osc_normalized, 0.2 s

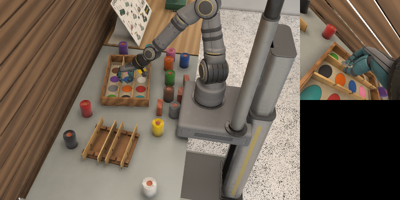R 456 -40 901, 13 2 -99, 99 0 13, 12, tips 12 27 104, 18 52 105, 4 52 105. Base. Camera 137 1010 1878, 13 -69 -71, -98 -18 0

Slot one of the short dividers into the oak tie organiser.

[0.071, 0.322, 0.002, 0.009, 0.019, -0.015, 0.72, 0.000, 0.000, 0.000, 0.000, 0.000, 0.000, 0.000, 0.000, 0.000, 0.000, 0.000, 0.000]
